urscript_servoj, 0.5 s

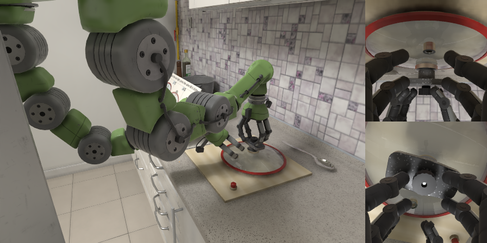R joints 7 17 58 30 132 132 -129, 606 -265 1002, 1 0 -100, -30 -96 0, 37, tips 19 -26 146, 18 26 147, -18 27 147, -18 -26 147. L joints -45 11 16 84 151 78 78, 542 -215 978, 59 -41 -70, 58 82 0, 39, tips 18 28 147, 18 -28 147, -18 -28 146, -18 28 146. Torso joints 792. Base. Camera -212 -498 1429, 76 52 -39, 55 -84 -3
servoj([0.1282, 0.2983, 1.0151, 0.5256, 2.2966, 2.3111, -2.2464]) # right
rq_move(181) # right
set_thumb([0.019, -0.026, 0.146]) # right
set_index([0.018, 0.026, 0.147]) # right
set_middle([-0.018, 0.027, 0.147]) # right
set_ring([-0.018, -0.026, 0.147]) # right
servoj([-0.7796, 0.1935, 0.2781, 1.4652, 2.6290, 1.3535, 1.3563]) # left
rq_move(175) # left
set_thumb([0.018, 0.028, 0.147]) # left
set_index([0.018, -0.028, 0.147]) # left
set_middle([-0.018, -0.028, 0.146]) # left
set_ring([-0.018, 0.028, 0.146]) # left
set_torso([0.792])
set_base([0.000, 0.000, 0.0000])

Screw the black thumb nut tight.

servoj([0.1417, 0.2723, 1.1014, 0.4368, 2.3171, 2.2739, -2.7353]) # right
set_index([0.018, 0.027, 0.147]) # right
servoj([-0.7790, 0.1930, 0.2786, 1.4644, 2.6294, 1.3536, 1.3556]) # left
set_index([0.018, -0.028, 0.146]) # left
set_base([0.000, 0.000, 0.0001])
